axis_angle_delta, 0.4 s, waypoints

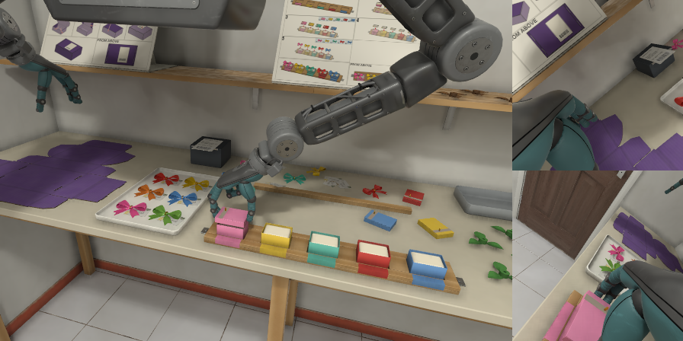R 96 -92 67, 0 0 -100, -13 99 0, 65, tips 16 7 125, 24 87 126, 6 87 126, -11 43 55. L 145 475 248, 1 -1 -100, -100 2 -1, 96, tips 15 12 123, 21 -106 124, 4 -106 125, -13 -107 122. Base. Camera -491 -363 476, 85 32 -41, 37 -93 5

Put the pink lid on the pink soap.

right position: 0.0 -0.1 -1.0; rotation: 0.05 0.04 1.00 1.2; gripper: 5.0; thumb: 0.1 1.7 -0.1; index: 0.0 -0.9 0.0; middle: 0.0 -0.9 -0.1; ring: 0.0 0.0 0.0
left position: 0.0 0.0 0.0
base: 0.0 0.0 0.0
